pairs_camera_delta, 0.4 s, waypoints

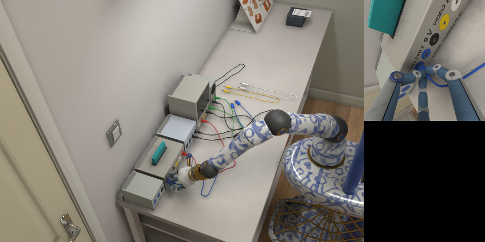R -40 269 1730, -59 31 74, 68 69 26, 5, tips 0 -4 142, 14 3 145, -14 3 145. Base. Camera 2287, -8 -70 -71

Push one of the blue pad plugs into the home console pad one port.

position x=-6 y=-1 z=+4 rotation rx=+0.7 ry=+0.3 rz=-0.3 grip=-5 thumb thumb_x=+0 thumb_y=+5 thumb_z=-2 index index_x=-22 index_y=-7 index_z=-12 middle middle_x=+21 middle_y=-8 middle_z=-13 | base forward=+0 left=+0 turn_left=+0.0
